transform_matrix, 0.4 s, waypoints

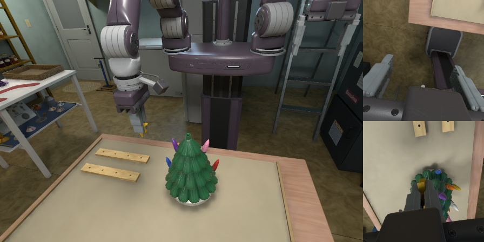R 519 -149 1107, 0 0 -100, -100 -7 0, 10. L 270 293 1254, 0 -1 -100, 0 -100 1, 94. Base. Camera 880 110 1404, -78 -29 -56, -30 95 -7
right matrix: 0.070 -0.998 0.002 0.519 -0.998 -0.070 -0.004 -0.149 0.004 -0.002 -1.000 1.107; gripper: 0.010
left matrix: 1.000 0.000 -0.003 0.270 0.000 -1.000 -0.007 0.293 -0.003 0.007 -1.000 1.254; gripper: 0.094
base: 0.000 0.000 0.000

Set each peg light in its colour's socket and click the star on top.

right matrix: 0.142 -0.990 -0.002 0.505 -0.990 -0.142 -0.003 -0.059 0.002 0.002 -1.000 1.143; gripper: 0.000
left matrix: 1.000 0.000 -0.003 0.270 0.000 -1.000 -0.008 0.293 -0.003 0.008 -1.000 1.255
